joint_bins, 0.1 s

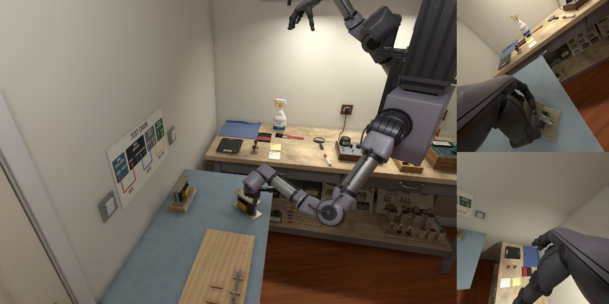R joints 137 -21 7 4 -106 21, 555 -37 1726, 0 0 -100, 100 0 0, 96, tips 15 -12 123, 26 105 124, 5 106 125, -16 106 122, -40 102 103. L joints 5 39 98 66 -76 -47, 465 399 985, -1 1 -100, -63 78 2, 4, tips 16 -32 108, 22 -58 109, 5 -44 66, -12 -41 59, -27 -39 53. Torso joints 773. Base. Camera -133 1225 1857, 59 -63 -50, -74 -67 -2

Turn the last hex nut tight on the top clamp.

127 128 130 128 127 128 255 128 128 128 128 128 128 128 128 128 128 128 128 128 128 128 119 120 138 92 136 177 34 128 130 128 128 127 128 128 128 130 128 128 129 128 128 129 128 128 128 128
